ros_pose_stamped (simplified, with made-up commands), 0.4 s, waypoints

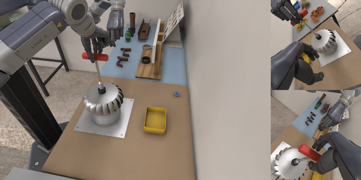R 395 121 345, 1 0 -100, -29 96 0, 37, tips 15 21 124, 24 73 125, 7 72 125, -10 40 66, -22 39 59. L 335 337 291, 0 0 -100, -34 94 0, 42, tips 15 -18 124, 24 -75 126, 6 -75 125, -10 -40 66, -22 -39 60. Base. Camera 768 -279 665, -33 65 -69, 89 45 0
right_pose: {position: {x: 0.3953, y: 0.1213, z: 0.3447}, orientation: {x: -0.147, y: 0.989, z: 0.000, w: 0.003}}
right_gripper: {position: 0.0368}
right_thumb: {thumb_x: 0.0149, thumb_y: 0.0207, thumb_z: 0.1241}
right_index: {index_x: 0.0237, index_y: 0.0725, index_z: 0.1253}
right_middle: {middle_x: 0.0067, middle_y: 0.0725, middle_z: 0.1254}
right_ring: {ring_x: -0.0101, ring_y: 0.0398, ring_z: 0.0660}
right_little: {little_x: -0.0216, little_y: 0.0388, little_z: 0.0594}
left_pose: {position: {x: 0.3352, y: 0.3366, z: 0.2907}, orientation: {x: 0.170, y: -0.985, z: 0.002, w: 0.001}}
left_gripper: {position: 0.0416}
left_thumb: {thumb_x: 0.0151, thumb_y: -0.0182, thumb_z: 0.1241}
left_index: {index_x: 0.0236, index_y: -0.0747, index_z: 0.1255}
left_middle: {middle_x: 0.0060, middle_y: -0.0750, middle_z: 0.1250}
left_ring: {ring_x: -0.0099, ring_y: -0.0399, ring_z: 0.0662}
left_little: {little_x: -0.0216, little_y: -0.0388, little_z: 0.0597}
base: {forward: 0.0000, left: 0.0000, turn_left: 0.000}

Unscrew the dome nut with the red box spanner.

right_pose: {position: {x: 0.3951, y: 0.1223, z: 0.3454}, orientation: {x: -0.283, y: 0.959, z: -0.001, w: 0.002}}
right_gripper: {position: 0.0261}
right_thumb: {thumb_x: 0.0150, thumb_y: 0.0263, thumb_z: 0.1241}
right_index: {index_x: 0.0237, index_y: 0.0657, index_z: 0.1254}
right_middle: {middle_x: 0.0067, middle_y: 0.0658, middle_z: 0.1254}
right_ring: {ring_x: -0.0101, ring_y: 0.0398, ring_z: 0.0659}
right_little: {little_x: -0.0213, little_y: 0.0388, little_z: 0.0595}
left_pose: {position: {x: 0.3349, y: 0.3377, z: 0.2903}, orientation: {x: 0.170, y: -0.985, z: 0.002, w: 0.001}}
left_thumb: {thumb_x: 0.0153, thumb_y: -0.0180, thumb_z: 0.1241}
left_index: {index_x: 0.0236, index_y: -0.0748, index_z: 0.1255}
left_middle: {middle_x: 0.0068, middle_y: -0.0748, middle_z: 0.1250}
left_ring: {ring_x: -0.0099, ring_y: -0.0400, ring_z: 0.0660}
left_little: {little_x: -0.0213, little_y: -0.0388, little_z: 0.0590}
